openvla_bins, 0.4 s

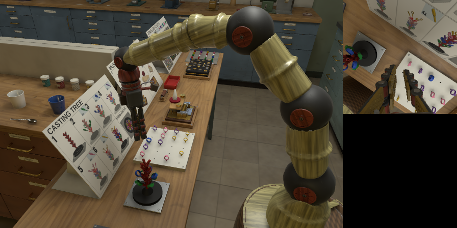R -119 72 997, 10 91 41, -35 -36 87, 16. Base. Camera 1594, 0 -84 -55

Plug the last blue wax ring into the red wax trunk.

144 120 186 152 182 215 31 128 128 128
